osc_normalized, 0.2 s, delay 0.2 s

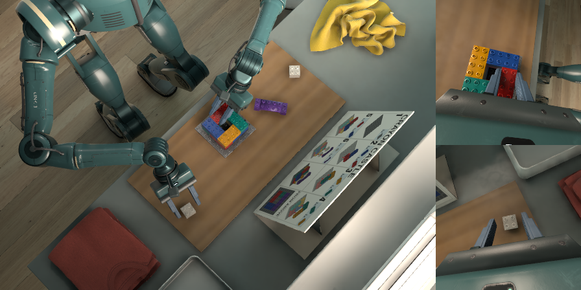R 604 -238 54, 60 -9 -80, -15 -99 1, 54. L 465 6 57, 2 -58 -82, -100 -3 -1, 30. Base. Camera 951 -405 1711, -24 20 -95, 68 74 -2

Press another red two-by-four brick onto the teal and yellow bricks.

[0.000, 0.004, -0.046, -0.001, 0.001, -0.005, 0.63, 0.000, 0.000, 0.000, 0.000, 0.000, 0.000, 0.23, 0.000, 0.000, 0.000]
